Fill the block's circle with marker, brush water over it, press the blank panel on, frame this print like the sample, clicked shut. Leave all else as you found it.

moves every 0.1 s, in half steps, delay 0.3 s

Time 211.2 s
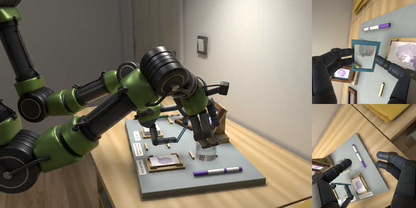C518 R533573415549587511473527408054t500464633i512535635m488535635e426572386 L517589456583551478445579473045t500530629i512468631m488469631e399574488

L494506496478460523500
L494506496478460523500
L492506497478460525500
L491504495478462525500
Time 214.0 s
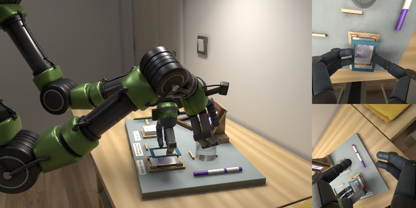C518 R533573415549587511473527408054t500464633i512535635m488535635e426572386 L505600447500600500517500401045t500530629i512468631m488469631e420566482

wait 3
L495510504
L494522507499500498500
L494530507
L494530507
L495524504499500498500
L497520503
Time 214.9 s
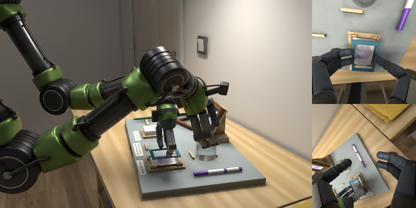C518 R533573415549587511473527408054t500464633i512535635m488535635e426572386 L505601447500600500517500401045t500530629i512468631m488469631e420566483

hold
hold
hold
hold
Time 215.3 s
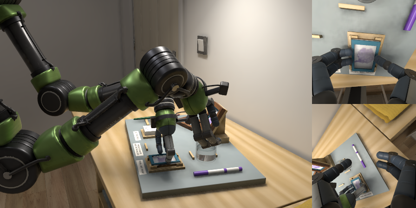C518 R533573415549587511473527408054t500464633i512535635m488535635e426572386 L504606448501600500517500401045t500530629i512468631m488469631e418567483

Lt500495498i500504499m500504499
Lt500499500i500501500m500501500
Lt500502500i500498502m500498501
Lt500503501i500497504m500497503
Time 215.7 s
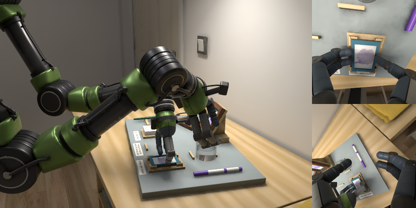C518 R533573415549587511473527408054t500464633i512535635m488535635e426572386 L504606448501600500517500401045t500530629i512469631m488469631e418567483

Lt500505504i500495507m500495506
Lt500510511i500492511m500492510
Lt500519517i500486512m500489512
Lt500525514i500480508m500484509
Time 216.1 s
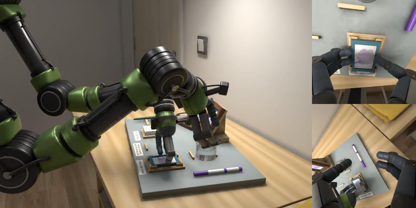C518 R533573415549587511473527408054t500464633i512535635m488535635e426572386 L504606448501600500517500401047t500531629i512467633m488467632e418567483

Lt500524507i500467505m500476506
Lt500517500i500463501
Lt500508499i500478499
Lt500504499i500498500m500495500
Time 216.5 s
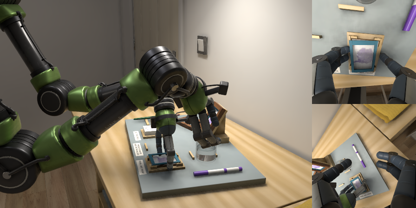C518 R533573415549587511473527408054t500464633i512535635m488535635e426572386 L504605447502600500517500401075t500550645i512461644m488454644e418567483

Lt500501500i500506501m500497500
Lt500497500i500504501m500501500
Lt500491502i500505502m500506501
L498498501t500486503i500508503m500511502
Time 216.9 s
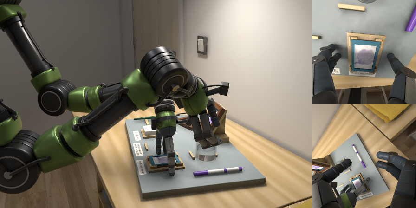C518 R533573415549587511473527408054t500464633i512535635m488535635e426572386 L505607448501600500517500401116t500566646i512429646m488436647e418567483

L498496501t500490502i500508502m500509502
L497494499t500497500i500504501m500505501
L497482499t500503499i500500499m500499500
L497460499t500506499i500498499
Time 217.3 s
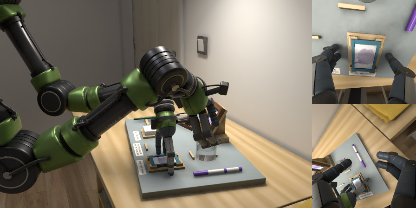C518 R533573415549587511473527408054t500464633i512535635m488535635e426572386 L504606448501600500517500401106t500559647i512435648m488438647e418567483

L504442518498498496500t500511498i500496498m500493498
L515436548497492493500
L528444586497486488500
L536460615495482485500
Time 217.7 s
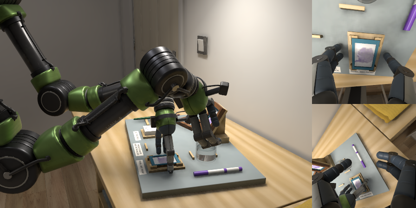C518 R533573415549587511473527408054t500464633i512535635m488535635e426572386 L504604448501600500517500401101t500558647i512438648m488441648e418567483

L542474632497480484500m500499500
L544482638497480484500
L547484639501480487500
L547486639501480493500
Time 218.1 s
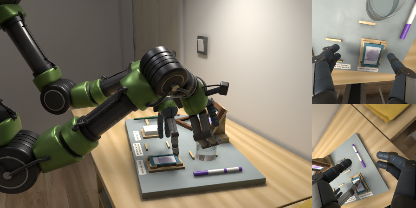C518 R533573415549587511473527408054t500464633i512535635m488535635e426572386 L508595458507600498522497403114t500566646i512435647m488436646e419567487

L547486639504478498500
L547484639502478504500
L547484639501478508500
L549484638500478511500
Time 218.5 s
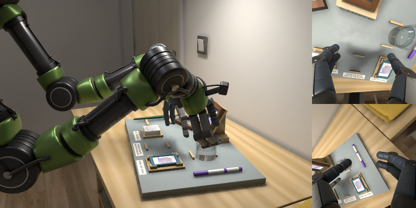C518 R533573415549587511473527408054t500464633i512535635m488535635e426572386 L516592481514599498533494406114t500566646i512435647m488435647e420566494

L548486636500480515500
L547486634499480518500
L541496615499484518500
L528514582499488512500
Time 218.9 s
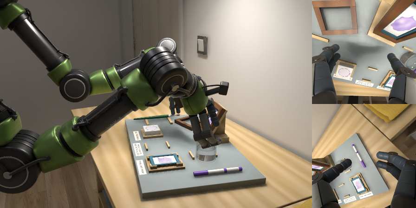C518 R533573415549587511473527408054t500464633i512535635m488535635e426572386 L524590503511599500544495410114t500566646i512435647m488435647e429560503

L514524546501492506500
L504520518501496502500
hold
hold
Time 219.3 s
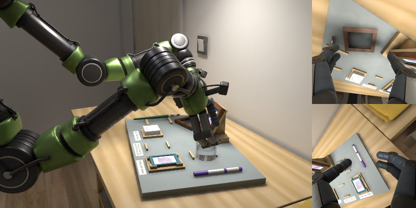C518 R533573415549587511473527408054t500464633i512535635m488535635e426572386 L531590523501600500553499415114t500566646i512435647m488435647e440550512

hold
hold
hold
hold
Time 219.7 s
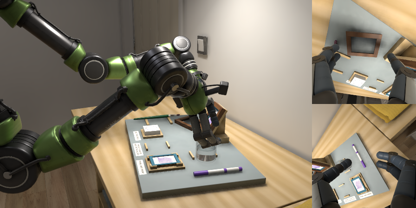C518 R533573415549587511473527408054t500464633i512535635m488535635e426572386 L532592525500600500555500416114t500566646i512435647m488435647e441549513

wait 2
L496518502
L497538503
L495558504
L497564503
L497558503
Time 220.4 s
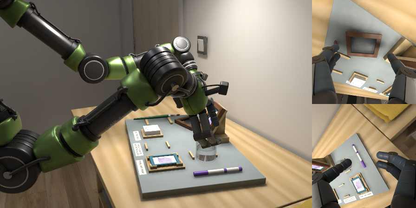C518 R533573415549587511473527408054t500464633i512535635m488535635e426572386 L532594525500600500554500416114t500566646i512435647m488435647e441549513

L498544501
L498526501
L497510499
hold
